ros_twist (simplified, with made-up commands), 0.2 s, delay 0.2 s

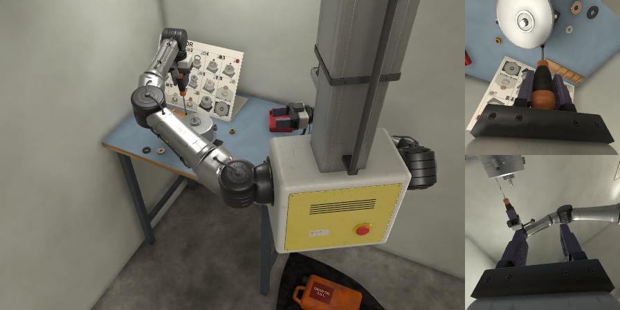R 452 60 1008, -2 100 0, -100 -2 0, 56. L 637 397 1074, 0 0 -100, 25 97 0, 29. Base. Camera -666 279 1922, 72 -3 -69, -9 -100 -4

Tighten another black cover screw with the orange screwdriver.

right_twist: {linear: {x: 0.000, y: 0.000, z: 0.000}, angular: {x: 0.00, y: 0.00, z: 0.00}}
right_gripper: {position: 0.056}
left_twist: {linear: {x: -0.002, y: 0.003, z: 0.001}, angular: {x: 0.00, y: 0.00, z: 2.25}}
left_gripper: {position: 0.024}
cmd_vel: {linear: {x: 0.000, y: 0.000}, angular: {z: 0.00}}
